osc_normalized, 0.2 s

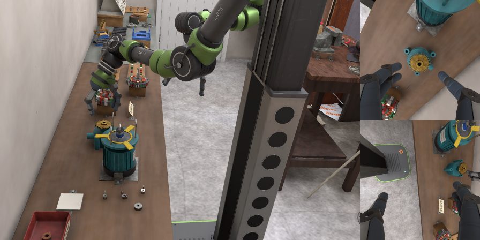R 152 -163 1040, 28 11 -95, 96 -4 28, 126, tips 0 -75 146, 12 74 147, -12 74 147. L 449 -146 952, 0 1 -100, 86 50 0, 74, tips 0 46 146, 12 -45 147, -12 -45 146. Base. Camera 388 1026 1607, -17 -85 -51, -99 14 9

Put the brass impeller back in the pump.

[0.000, 0.000, 0.000, 0.000, 0.000, 0.000, -1.00, 0.000, 0.000, 0.000, 0.000, 0.000, 0.000, 0.000, 0.000, 0.000, -0.001, 0.003, -0.106, 0.000, 0.000, 0.000, -0.18, 0.000, 0.000, 0.000, 0.000, 0.000, 0.000, 0.000, 0.000, 0.000, 0.000, 0.000, 0.000]
